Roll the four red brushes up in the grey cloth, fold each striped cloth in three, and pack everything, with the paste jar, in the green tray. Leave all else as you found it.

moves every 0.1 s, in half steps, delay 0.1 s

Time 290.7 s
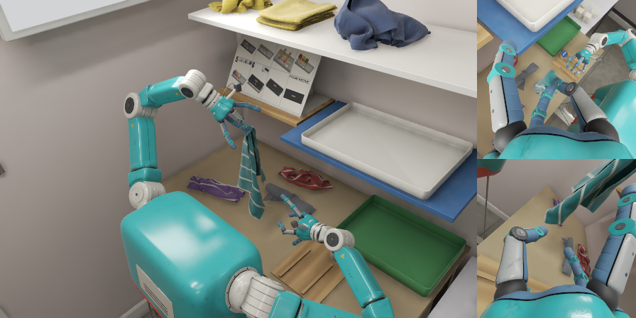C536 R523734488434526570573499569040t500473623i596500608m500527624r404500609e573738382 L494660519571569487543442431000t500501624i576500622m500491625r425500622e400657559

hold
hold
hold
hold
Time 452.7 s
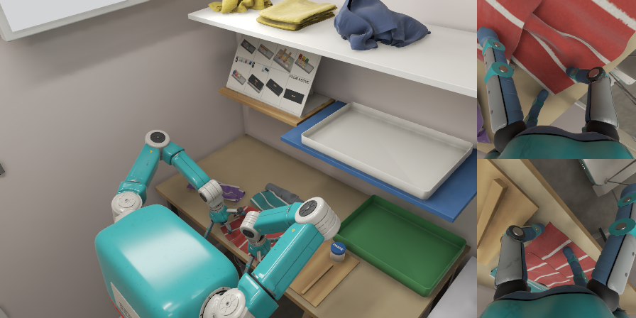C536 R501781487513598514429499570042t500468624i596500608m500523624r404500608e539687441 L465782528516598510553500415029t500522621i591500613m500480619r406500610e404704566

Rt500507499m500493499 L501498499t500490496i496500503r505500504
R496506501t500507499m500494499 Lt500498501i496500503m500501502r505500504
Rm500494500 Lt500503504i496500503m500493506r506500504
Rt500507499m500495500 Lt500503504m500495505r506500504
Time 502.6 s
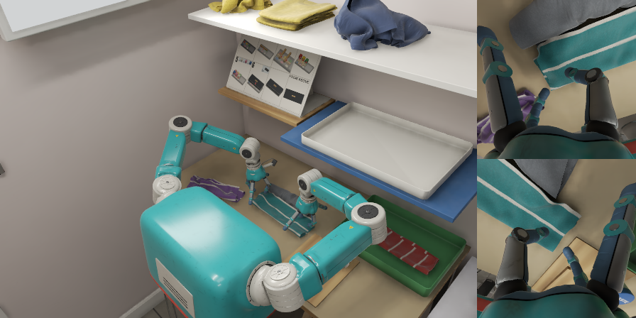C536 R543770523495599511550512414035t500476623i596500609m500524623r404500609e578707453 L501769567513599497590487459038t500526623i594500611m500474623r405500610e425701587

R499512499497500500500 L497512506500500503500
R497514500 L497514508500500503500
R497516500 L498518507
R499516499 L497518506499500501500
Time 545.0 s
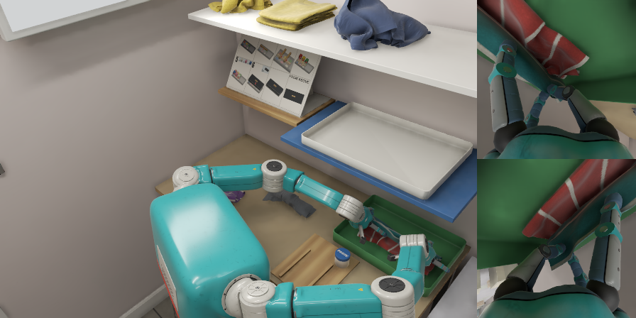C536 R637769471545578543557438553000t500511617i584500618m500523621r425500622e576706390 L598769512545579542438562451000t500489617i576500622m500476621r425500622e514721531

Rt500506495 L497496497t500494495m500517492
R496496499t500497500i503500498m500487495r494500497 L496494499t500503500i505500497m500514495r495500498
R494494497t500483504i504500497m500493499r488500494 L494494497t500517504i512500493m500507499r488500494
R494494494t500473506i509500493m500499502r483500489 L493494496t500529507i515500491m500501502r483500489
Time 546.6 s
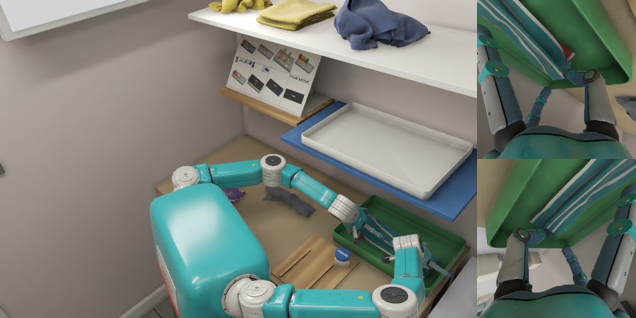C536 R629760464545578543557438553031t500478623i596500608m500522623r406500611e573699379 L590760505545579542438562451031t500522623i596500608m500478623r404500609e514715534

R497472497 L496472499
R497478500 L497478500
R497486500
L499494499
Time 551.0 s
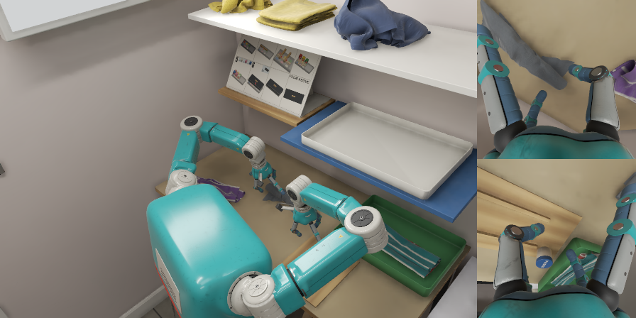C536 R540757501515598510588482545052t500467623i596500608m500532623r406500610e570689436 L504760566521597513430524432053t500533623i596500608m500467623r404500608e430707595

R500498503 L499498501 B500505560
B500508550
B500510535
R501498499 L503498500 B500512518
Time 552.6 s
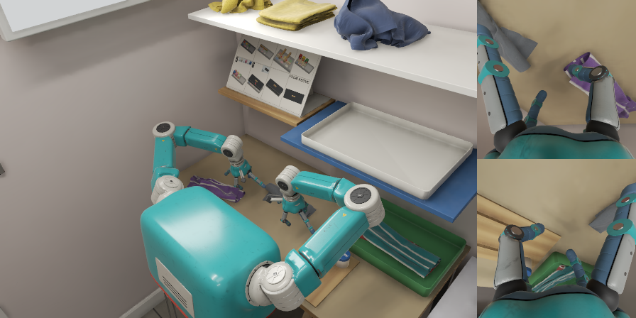C536 R533757512512599512584483552052t500467623i596500608m500532623r406500610e573689453 L486760572516597517451523416053t500533623i596500608m500467623r404500608e408707588

R510498482503526506500 L492502500494468500500
R510498482501526504500 L490502498493468501500
R510496482501524504500 L489500500493468501500
R510496482503524503500 L490500501496468501500
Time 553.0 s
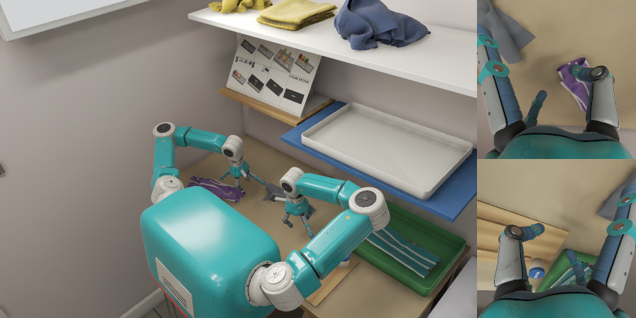C536 R536757508511599511593486534052t500467623i596500608m500532623r406500610e576689449 L484761572512598515473518405053t500533623i596500608m500467623r404500608e408707588

R512496483503526503500 L490502501496468501500
R512498483501526504500 L490502501494468500500
R510498482501524504500 L490500501494468500500
R510496482503524506500 L490500501494470503500
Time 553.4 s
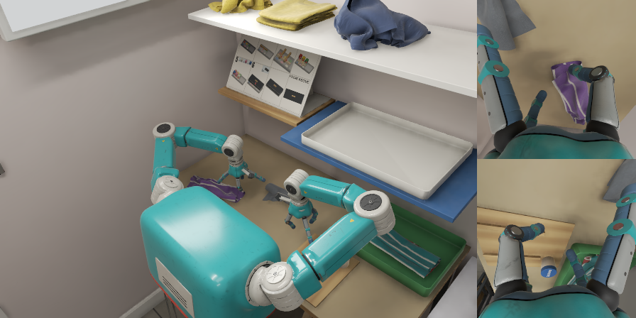C536 R539757504510599510598489516052t500467623i596500608m500532623r406500610e578689444 L482762572508599513497514401053t500533623i596500608m500467623r404500608e408708588

R510496482503524506500 L490500501494470503500
R512496483501526504500 L490502501494468500500
R509496483501526504500 L490502501494468500500
R510498482501526504500 L492502500496468501500
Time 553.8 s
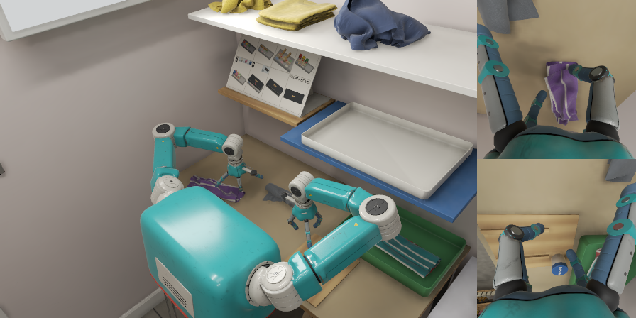C536 R541756501508599510600493496052t500467623i596500608m500532623r406500610e581689440 L480763573504599510520509403053t500533623i596500608m500467623r404500608e407708588

R510498482503524503500 L492504500496468501500
R510498482503524503500e506490477 L492506500497468503500
R510496482501524504500 L492510500499468501500
R512496483501526504500 L493512498499468501500
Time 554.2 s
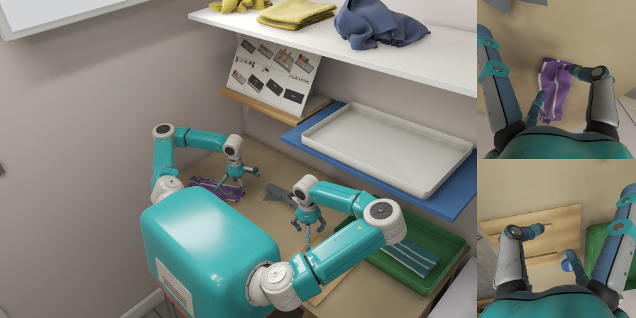C536 R544756497507599511597496478052t500467623i596500608m500532623r406500610e582687435 L478765573500600508544507410053t500533623i596500608m500467623r404500608e407709588

R512498483501526504500 L493512498500468503500
R510496482501524504500 L492510500500468503500
R510496482501524504500 L492512500499468501500e500498500
R510496482503526506500 L494512500499468501500
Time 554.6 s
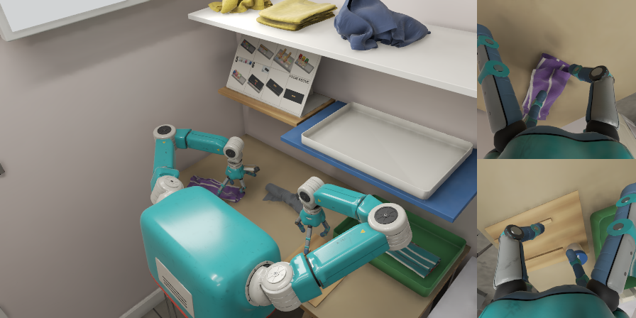C536 R546756494505599511591500459052t500467623i596500608m500532623r406500610e584687430 L477768573497600507564507424053t500533623i596500608m500467623r404500608e408710588

R510498482503526506500 L494512500500468503500
R510498482503524503500 L493516498500470503500
R512496483503524503500 L493526501500476500500
R509496483501524504500 L494536500500484500500
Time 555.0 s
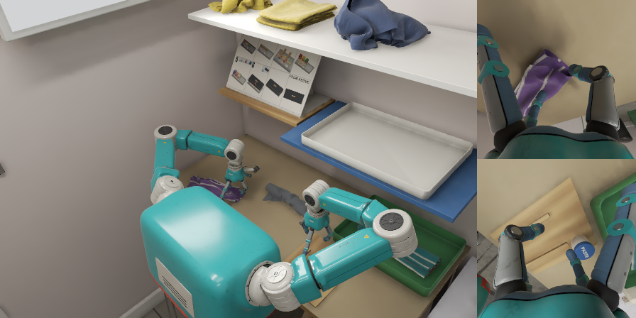C536 R549756490504599512582504443052t500467623i596500608m500532623r406500610e586688424 L475773573494600505579508440053t500533623i596500608m500467623r404500608e408712588

R509496486501522504500 L497538500
R509498486501520504500 L497534500
R506498489501514501500 L497526500500500500500
R503496492500510500500 L500516500
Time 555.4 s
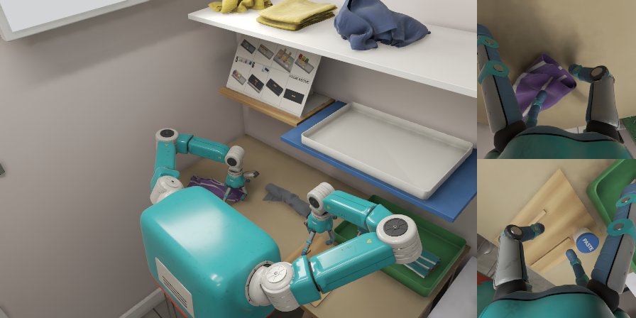C536 R551756487503599513572507431052t500467623i596500608m500532623r406500610e586688420 L475780573493600505581508442053t500533623i596500608m500467623r404500608e408716588

L500506500
hold
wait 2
L496502501t500497501m500504500
Lt500496501m500505500
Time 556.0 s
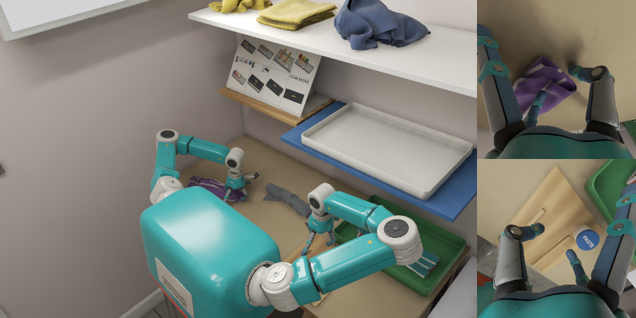C536 R551756487503599512571506430052t500467623i596500608m500532623r406500610e586688420 L475781573494600505581508442052t500532623i596500608m500467623r404500608e408716588

L494502503m500505500
L493502504t500494500m500505500
L491504505t500493499m500505500
L491504505t500493499m500505500
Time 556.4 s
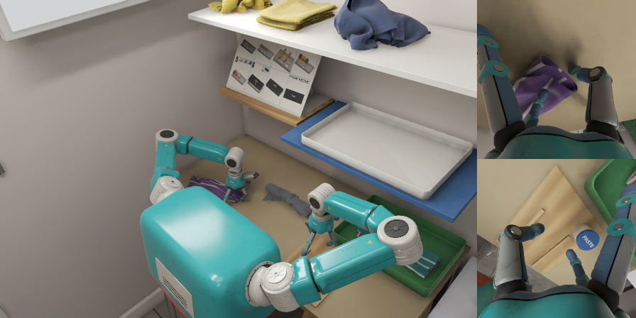C536 R551756487503599512571506430052t500467623i596500608m500532623r406500610e586688420 L475781573494600504581507442045t500530624i596500608m500473623r404500608e407716588

L491504505t500493499m500505500
L490502504t500494500m500505500
L490502504t500494500m500506500
L491502503t500494500m500506500
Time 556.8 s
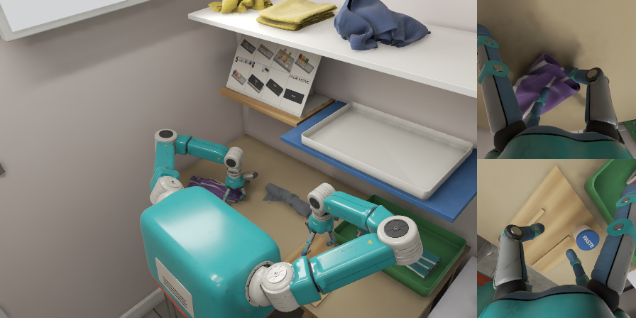C536 R551756487503599512571506430052t500467623i596500608m500532623r406500610e586688420 L474781574494600505581507442035t500526624i596500608m500478623r404500608e406715588

Lt500493499m500506500
L493504504t500493499m500506500
Lt500493499m500506499
L491502503t500493499m500506499
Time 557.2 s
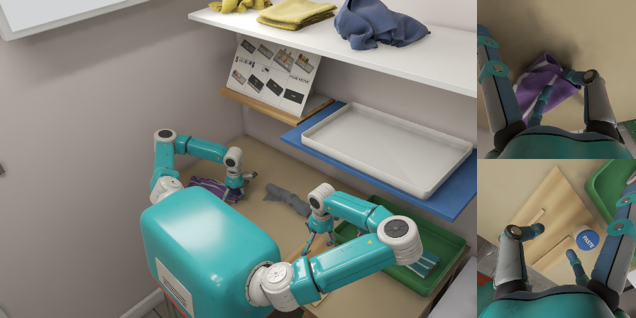C536 R551756487503599512571506430052t500467623i596500608m500532623r406500610e586688420 L474781575494600505581507442024t500521624i596500608m500485624r404500608e406715588

Lt500494499m500506499
R499498499 Lt500494500m500505500
Lt500494500m500505500
L496500501t500494499m500505500
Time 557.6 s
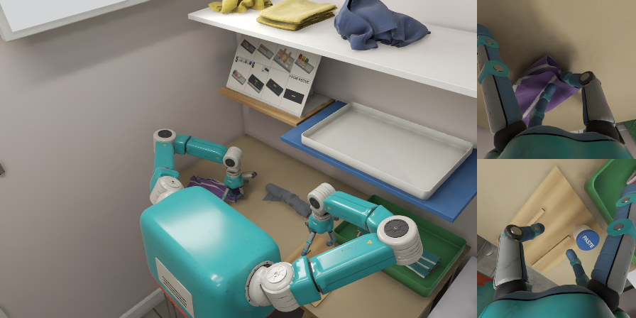C536 R551756487503599512571506430052t500467623i596500608m500532623r406500610e586688420 L473781575494600505581508442013t500517624i596500608m500491623r404500608e406715588

L496500501t500493499m500505500
L497498500t500493499m500506501
L499494499t500493499m500507502
L500490497t500498499m500508500
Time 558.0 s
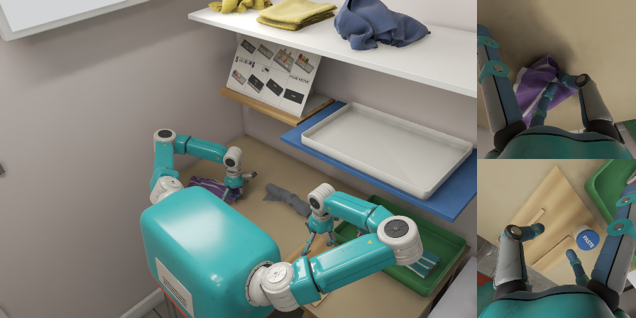C536 R551756487503599512571506430052t500467623i596500608m500532623r406500610e586688420 L473781575494600505581508442005t500512625i596500608m500494625r404500608e406715588

L501486496t500491495i499500501m500514493r501500501
L504482496t500485491i496500503m500524485r503500503
L504482496t500480488i494500505m500529479r505500504
L504486496r505500504
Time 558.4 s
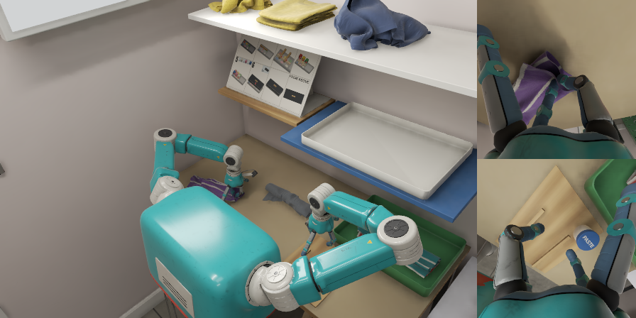C536 R551756487503599512571506430052t500467623i596500608m500532623r406500610e586688420 L474778574493600505581508442000t500509623i594500611m500498626r405500610e407714588

L503490497t500482489i495500504r505500504
Li495500504r505500504
Li494500504r506500504
L499498499i494500504r506500504
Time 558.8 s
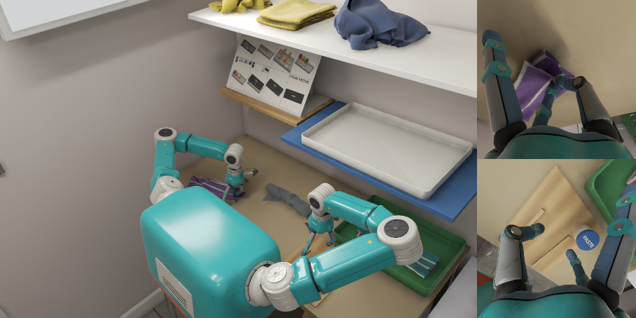C536 R551756487503599512571506430052t500467623i596500608m500532623r406500610e586688420 L474777574493600505581508442000t500507622i588500615m500497627r411500615e407714588

L500498497r506500504
L503498494i496500502r506500503
L509500492499502499500r506500503
L513502488497502497500i497500502
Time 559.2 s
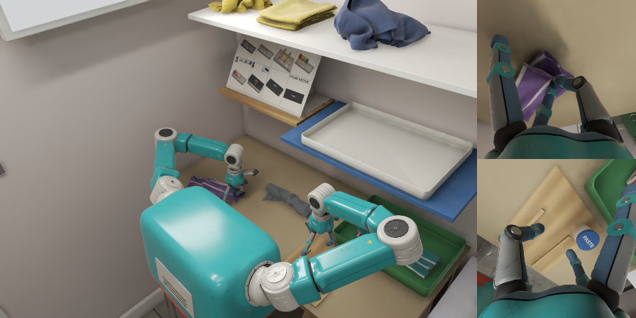C536 R551756487503599512571506430052t500467623i596500608m500532623r406500610e586688420 L475777573493600505581508442000t500507622i582500619m500497627r419500619e408714588

L516502485497502497500i496500502r505500502
L517502483497502497500
L517502483497502497500i499500501
L517502483497502497500i498500501
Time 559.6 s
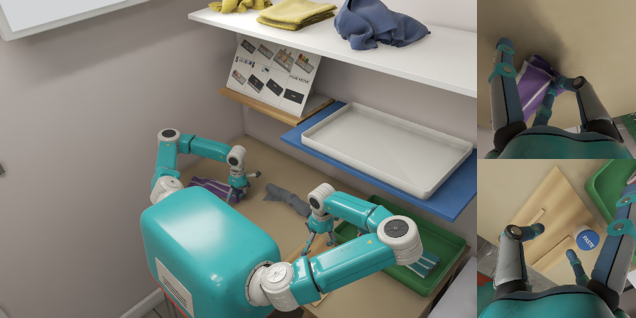C536 R551756487503599512571506430052t500467623i596500608m500532623r406500610e586688420 L479778570495600503580505440000t500507622i578500621m500497627r424500621e412716589

L519500482497502497500i499500500
L519498482499504499500i501500499
L516498482500504497500i500500499
L515498480i498500500
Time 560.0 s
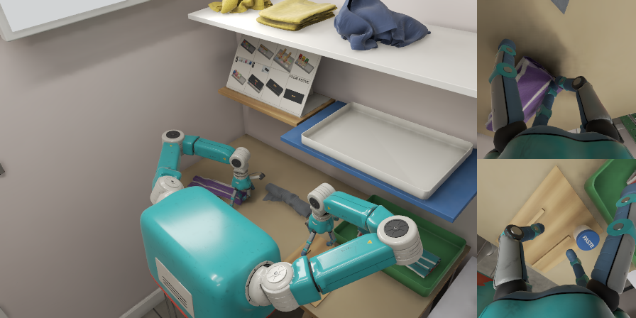C536 R551756487503599512571506430052t500467623i596500608m500532623r406500610e586688420 L483779567497600501579503439000t500507622i578500621m500497627r425500621e416718589

L515498480499502499500i497500501
L517498481499502499500
L517496481500502497500
L517496481500504497500
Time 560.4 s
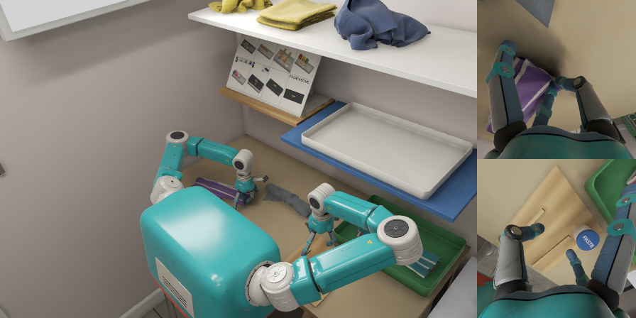C536 R551756487503599512571506430052t500467623i596500608m500532623r406500610e586688420 L487779562499600501578502438000t500506622i575500622m500497627r425500621e420719589

L516496482
L514496483499502499500
L512496486499502499500e516498499
L509498489e511496500
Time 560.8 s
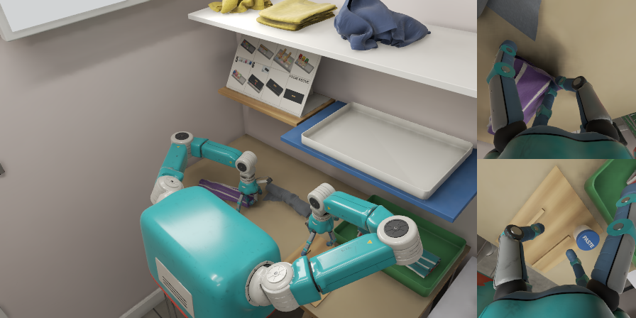C536 R551756487503599512571506430052t500467623i596500608m500532623r406500610e586688420 L490778559500600500577500436000t500506622i575500622m500497627r425500621e424720589

L506498492
hold
L501496499
hold
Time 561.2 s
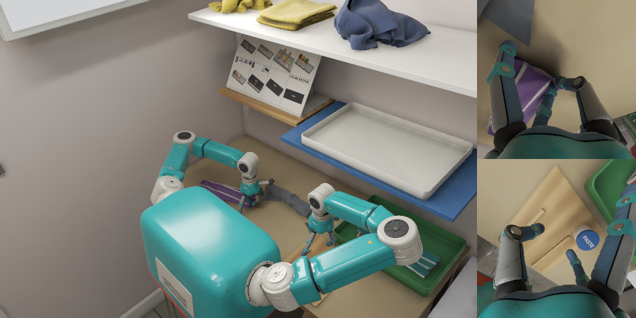C536 R551756487503599512571506430052t500467623i596500608m500532623r406500610e586688420 L492778558500600500577500436000t500506622i575500622m500497627r425500621e426720589

hold
hold
L499496493
L499496487500498497500
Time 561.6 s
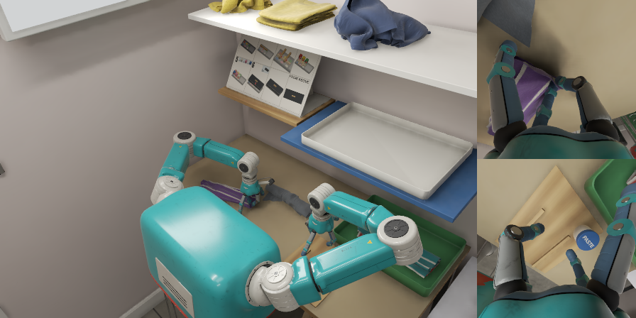C536 R551756487503599512571506430052t500467623i596500608m500532623r406500610e586688420 L492778557500600500577500436000t500506622i575500622m500497627r425500621e426720589

L502494482
L503494477500496500500
L506494475
L509496475500496500500
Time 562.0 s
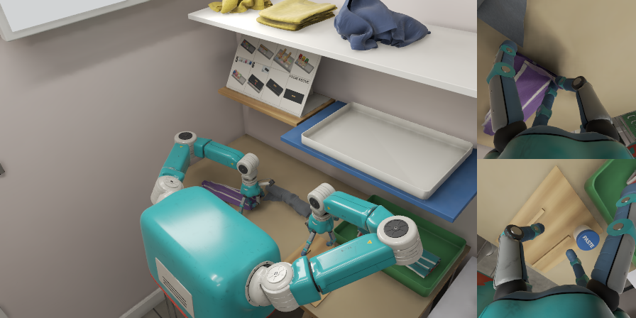C536 R551756487503599512571506430052t500467623i596500608m500532623r406500610e586688420 L493778553501600500578499437000t500506622i575500622m500497627r425500621e429720588

L510496476
L512496478500498500500
L513496479
L513498479500498500500
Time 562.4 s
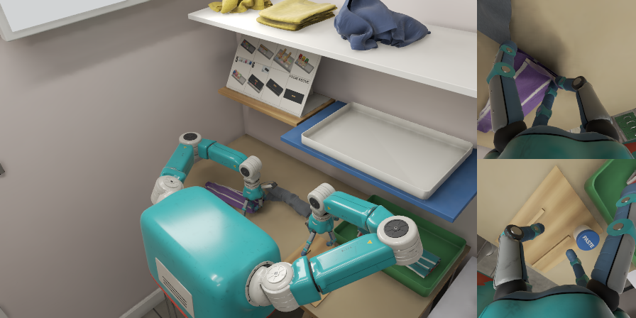C536 R551756487503599512571506430052t500467623i596500608m500532623r406500610e586688420 L495777548501600500579499439000t500506622i575500622m500497627r425500621e434721588

L513498479
L513498479500498500500
L513498479
L515498480
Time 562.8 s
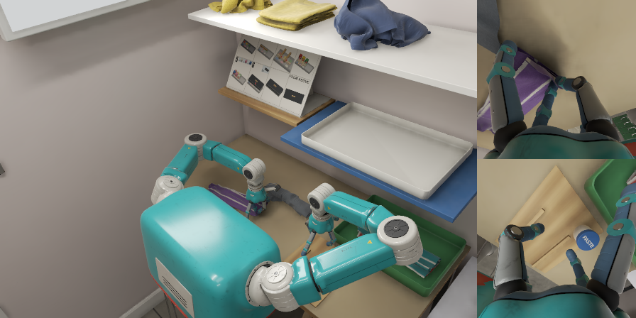C536 R551756487503599512571506430052t500467623i596500608m500532623r406500610e586688420 L499777544501600500580499440000t500506622i575500622m500497627r425500621e439723586

L513498482500498500500
L512496483
L507496487
L504498490
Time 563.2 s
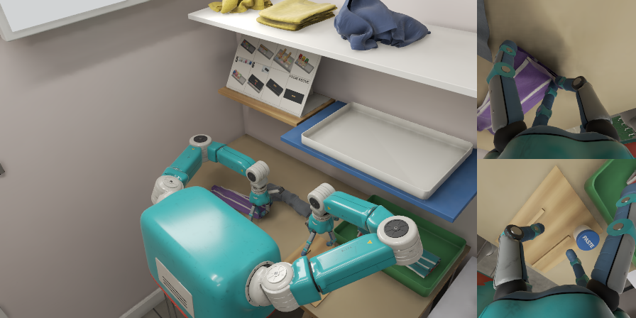C536 R551756487503599512571506430052t500467623i596500608m500532623r406500610e586688420 L502777540501600500581499441000t500506622i575500622m500497627r425500621e444723585

hold
hold
hold
hold
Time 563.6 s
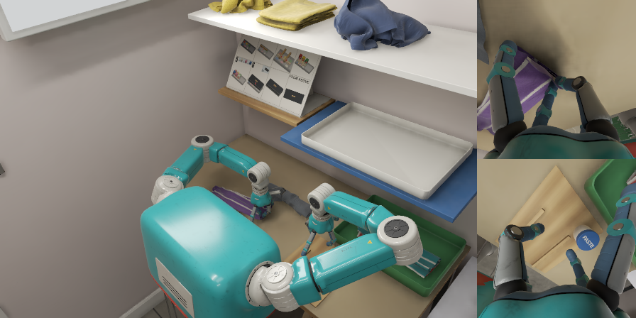C536 R551756487503599512571506430052t500467623i596500608m500532623r406500610e586688420 L502778540501600500581500441000t500506622i575500622m500497627r425500621e444723585

L503498494
L509498489
L513496482
L517496478
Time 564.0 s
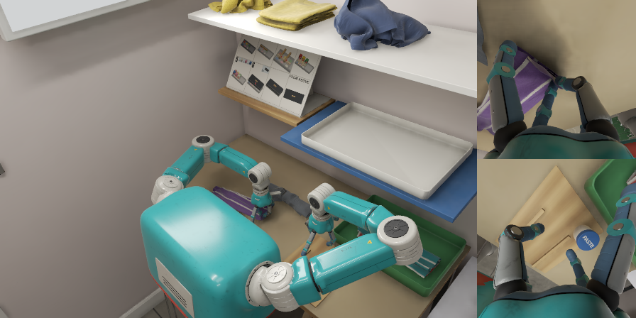C536 R551756487503599512571506430052t500467623i596500608m500532623r406500610e586688420 L503778538500600500581500441000t500506622i575500622m500497627r425500621e447724584

L519498476
L519498476
L519498476
L520498475
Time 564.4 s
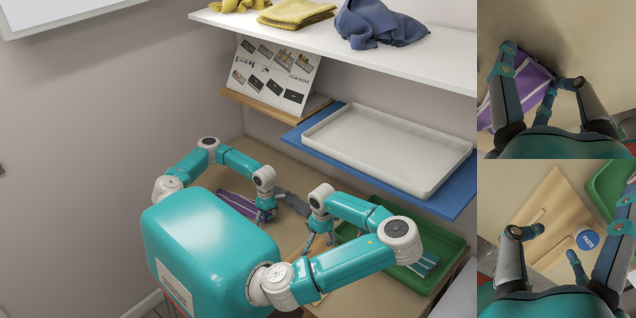C536 R551756487503599512571506430052t500467623i596500608m500532623r406500610e586688420 L508778533500600500581500441000t500506622i575500622m500497627r425500621e453725581

L517498475
L517498475
L519496476
L519496476
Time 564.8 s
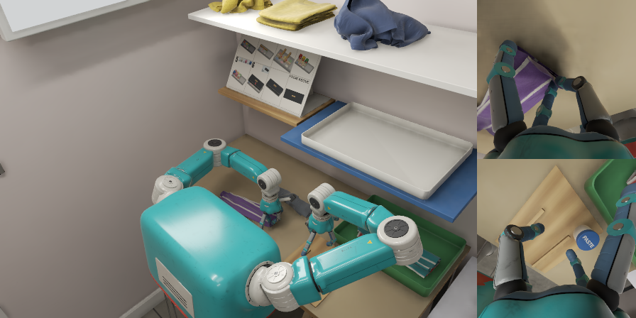C536 R551756487503599512571506430052t500467623i596500608m500532623r406500610e586688420 L512778528500600500581500441000t500506622i575500622m500497627r425500621e459725578

L517498478
L519500476
L520498478
L523498481
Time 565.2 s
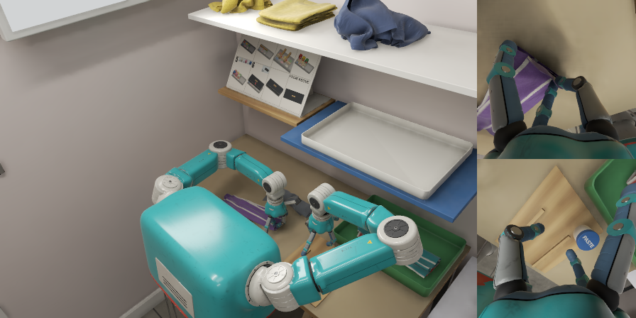C536 R551756487503599512571506430052t500467623i596500608m500532623r406500610e586688420 L517778523500600500581500441000t500506622i575500622m500497627r425500621e465726574

L524500485
L526500489
L523500498
L520500503
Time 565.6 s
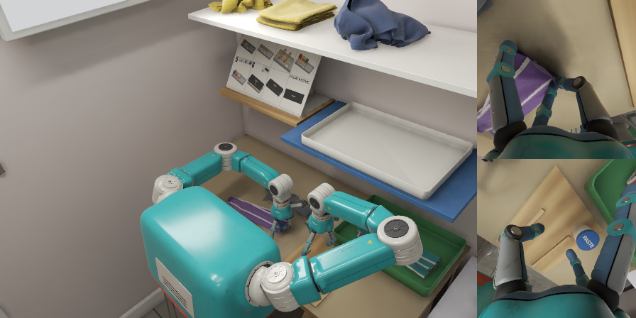C536 R551756487503599512571506430052t500467623i596500608m500532623r406500610e586688420 L522778520500600500581500441000t500506622i575500622m500497627r425500621e469726571

L514500506
L508500506
hold
hold
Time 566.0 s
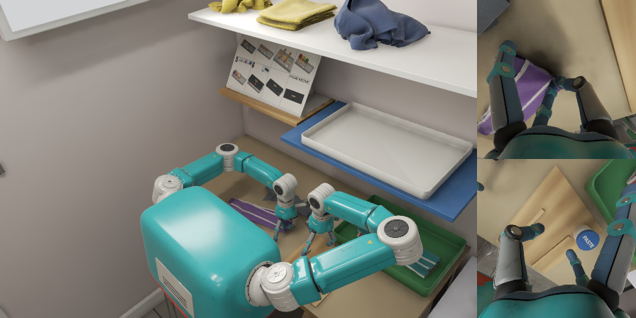C536 R551756487503599512571506430052t500467623i596500608m500532623r406500610e586688420 L525779522500600500581500441000t500506622i575500622m500497627r425500621e470726570

hold
Rt500502499m500496499r498500498 L500496497t500488492i502500499m500526482r498500500
Rt500506498i498500502m500490497r499500499 Lt500503497i509500496m500504494r492500496
Rt500502500i500500501m500497499r498500498 L499494499t500518500i516500491m500481497r486500492
Rt500505499i497500502m500493498r499500499 L497492500t500522501i515500491m500472497
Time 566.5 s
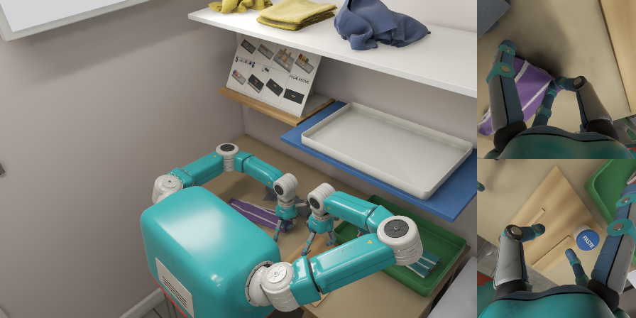C536 R551756487503599512571506430043t500471622i596500609m500527622r407500611e586688420 L525779522500600500581500441000t500508621i580500620m500496625r420500620e470726570

Rt500498501i500500499m500504501r497500497 L497488500t500522502i513500491m500471498r489500492
Ri502500498 L499486501t500512501m500482499r491500493
Ri503500497m500505502 L500496500t500505501m500492500
L500508497i503500497
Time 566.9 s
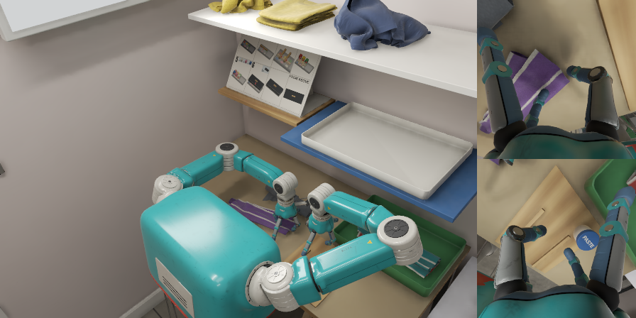C536 R551756487503599512571506430046t500470623i593500611m500529622r407500611e586688420 L525777522501600500581499441049t500532623i594500611m500470622r407500611e470725571

Ri503500497
L499498499r499500499
Ri503500497 L497490500i502500498
R499498501 L496484501
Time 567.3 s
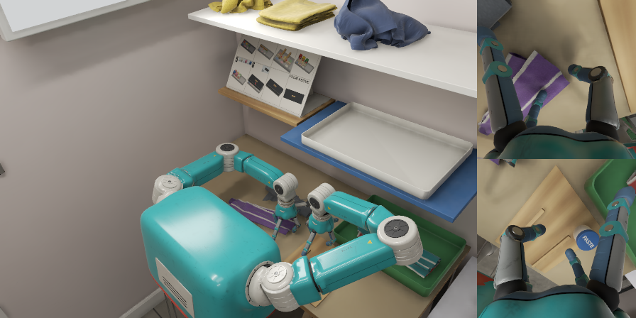C536 R551756487503599512571506430048t500469623i593500612m500531623r407500611e586688420 L525778522500600500581500441051t500532624i594500611m500468623r404500609e470725571

R496498507500494500500 L494480506500504500500
R493500513497486500500i506500495 L490478510500508500500
R490504518496476499500 L486474514500512500500
R487504524496472499500i503500497e494500534 L483468517500518500500i502500498
